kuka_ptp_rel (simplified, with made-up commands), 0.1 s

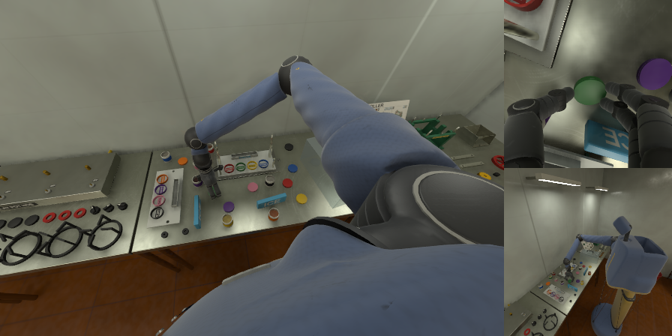R joints 82 29 -116 102 -62 -12 -18, 669 -112 40, -1 0 -100, -100 0 1, 47, tips 0 -35 176, 15 38 178, -15 32 177. Torso joints 930. Base. Head -30 52. Camera 123 -44 888, 53 -31 -79, -50 -86 0

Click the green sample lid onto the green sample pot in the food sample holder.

PTP_REL {A1 -0.17, A2 -0.06, A3 -0.05, A4 -0.07, A5 0.07, A6 -0.32, A7 0.22}
GRIP(32.4)
